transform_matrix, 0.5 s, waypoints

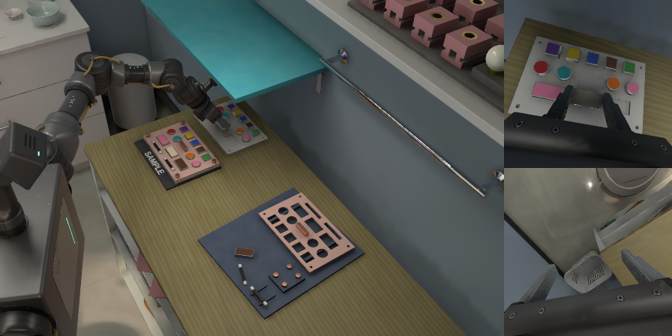R 417 -451 257, 0 0 -100, 0 100 0, 110. L 538 717 49, 53 22 -82, 39 -92 0, 51. Base. Camera 421 -803 1289, 10 71 -69, 99 -14 0
right matrix: -1.000 0.001 0.000 0.417 0.001 1.000 0.000 -0.451 0.000 0.000 -1.000 0.257; gripper: 0.110
left matrix: 0.749 0.393 0.533 0.538 0.323 -0.919 0.224 0.717 0.578 0.004 -0.816 0.049; gripper: 0.051
base: 0.000 0.000 0.000

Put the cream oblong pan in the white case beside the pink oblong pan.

right matrix: -1.000 0.000 0.000 0.417 0.000 1.000 0.000 -0.451 0.000 0.000 -1.000 0.257
left matrix: 0.749 0.391 0.535 0.538 0.320 -0.920 0.226 0.718 0.581 0.002 -0.814 0.042; gripper: 0.045
